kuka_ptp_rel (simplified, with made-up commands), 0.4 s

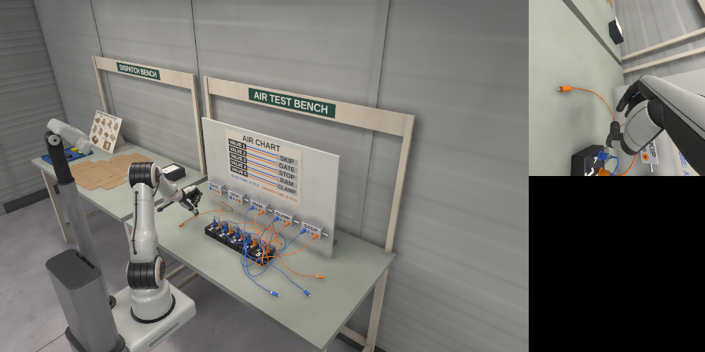R joints -42 24 110 -112 21 74, 623 389 966, 48 -25 -84, 61 79 11, 13, tips 24 42 155, 25 92 156, 8 61 105, -14 57 94, -31 55 84. Torso joints 547. Base. Camera -430 -1017 2063, 67 58 -46, 65 -76 -2

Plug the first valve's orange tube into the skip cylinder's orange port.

PTP_REL {A1 6.25, A2 0.96, A3 -3.95, A4 1.79, A5 -23.14, A6 11.43}
